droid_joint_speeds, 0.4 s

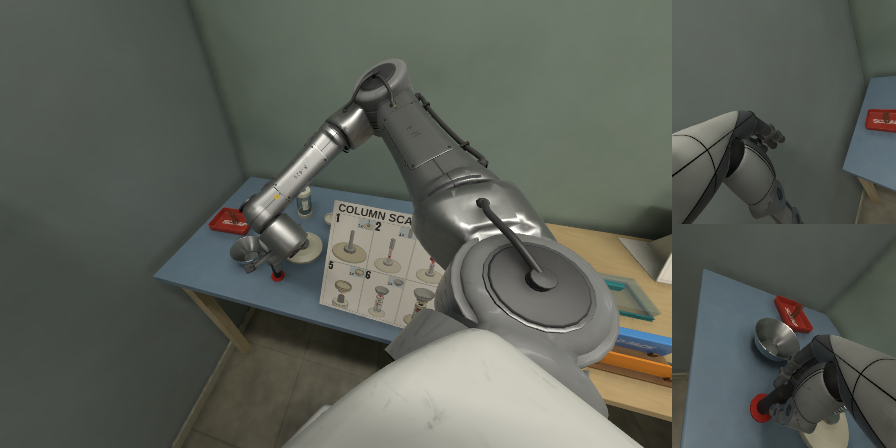R joints 93 54 -108 121 -138 64 -70, 537 -163 63, 0 0 -100, 100 -7 0, 18, tips 16 33 134, 26 68 136, 7 67 135, -11 43 71. L joints 89 64 -47 112 77 -99 65, 642 207 473, 0 0 -100, -100 0 0, 104, tips 9 10 133, 25 -112 135, 6 -113 135, -11 -113 131. Torso joints 760. Base. Head -39 44. Camera 119 -52 613, 55 -46 -70, -64 -77 0

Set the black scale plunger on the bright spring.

[0.00, 0.01, 0.00, -0.01, 0.02, -0.03, -0.02, 0.99, 0.001, 0.028, -0.009, -0.002, -0.009, -0.004, 0.000, -0.009, -0.005, 0.000, 0.000, -0.005, 0.00, 0.00, 0.00, 0.00, 0.00, 0.00, 0.00, 0.00, 0.000, 0.000, 0.000, 0.000, 0.000, 0.000, 0.000, 0.000, 0.000, 0.000, 0.000, 0.000, 0.000, 0.000, 0.000, 0.000, 0.00, 0.00]
